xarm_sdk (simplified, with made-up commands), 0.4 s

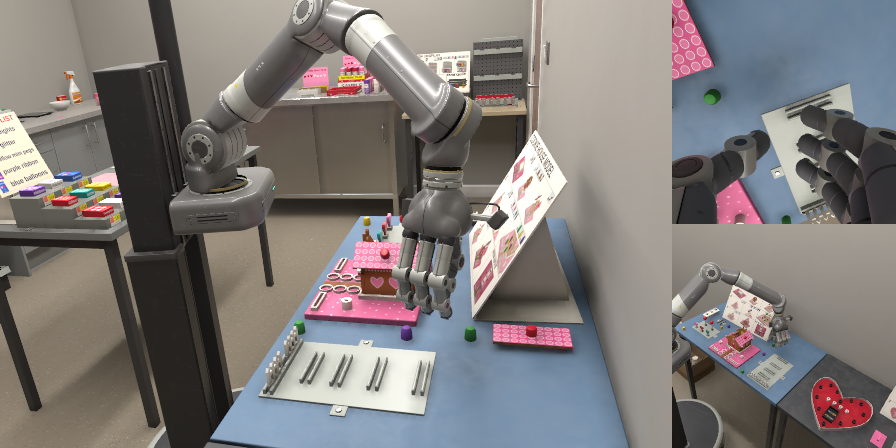R 503 -467 119, -10 -15 -98, -55 -81 18, 27, tips 0 -26 175, 30 24 178, 0 24 178, -30 24 178. Base. Camera 410 -1261 546, -6 94 -34, 100 4 -9
arm.set_servo_cartesian([502.8, -467.0, 119.2, 169.4, 0.1, -34.0])
arm.set_gripper_position(151)
arm.move_thumb(0.0, -26.0, 175.5)
arm.move_index(30.3, 24.1, 177.5)
arm.move_middle(0.0, 24.4, 177.8)
arm.move_ring(-30.3, 24.4, 177.8)
base.move(0.0, 0.0, 0.0)

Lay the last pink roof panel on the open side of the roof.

arm.set_servo_cartesian([533.1, -467.0, 111.5, 172.2, 0.1, -50.7])
arm.set_gripper_position(154)
arm.move_thumb(0.0, -26.9, 175.4)
arm.move_index(30.3, 24.5, 177.6)
arm.move_middle(0.0, 24.2, 177.6)
arm.move_ring(-30.3, 24.6, 177.8)
